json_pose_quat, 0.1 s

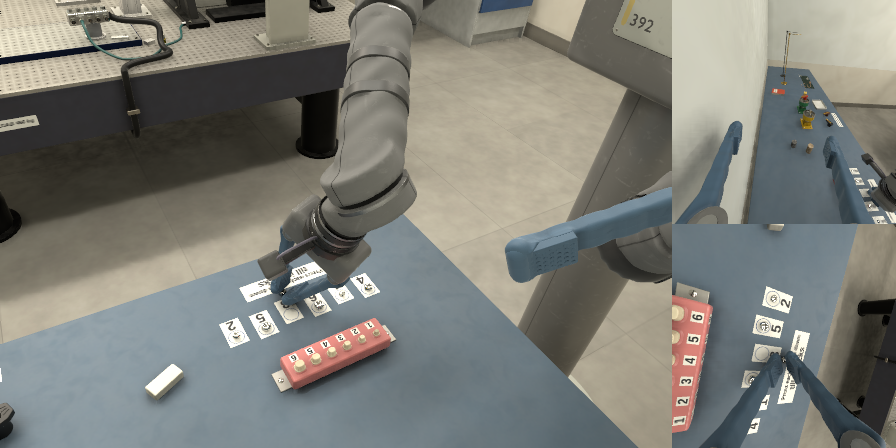R 649 -72 20, 18 -38 -91, 38 -82 42, 6. L 646 304 345, 90 -11 -41, -14 -99 -5, 124. Camera 865 368 558, -42 -64 -65, -86 50 6
{"right": {"position": [0.649, -0.072, 0.020], "rotation": [0.211, 0.953, 0.212, 0.047], "gripper": 0.006}, "left": {"position": [0.646, 0.304, 0.345], "rotation": [0.018, 0.837, -0.071, 0.542], "gripper": 0.124}}

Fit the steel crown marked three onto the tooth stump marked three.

{"right": {"position": [0.649, -0.072, 0.018], "rotation": [0.215, 0.952, 0.212, 0.046], "gripper": 0.008}}
